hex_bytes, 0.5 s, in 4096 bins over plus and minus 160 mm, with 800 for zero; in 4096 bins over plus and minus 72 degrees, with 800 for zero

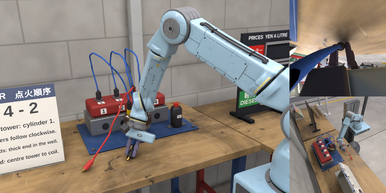R -79 464 830, -32 88 -34, 94 25 -24, 16. Base. Camera 489, -1 29 96, 100 4 0

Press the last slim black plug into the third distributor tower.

8068DD4468969E3721FE6800800800
